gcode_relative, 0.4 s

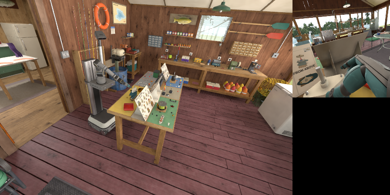R 598 34 215, 46 68 -57, 83 -56 0, 47, tips 13 -2 105, 13 78 107, 5 37 63. Base. Camera 1502 -1217 998, -39 76 -52, 86 50 8

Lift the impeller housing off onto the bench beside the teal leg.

G91 G1 X9.8 Y13.9 Z-12.5 A0.0 B0.0 C0.0 S38.3
M100 (thumb) 0.1 4.8 -0.1
M100 (index) 0.1 -4.7 -0.3
M100 (middle) 0.0 0.0 -1.4
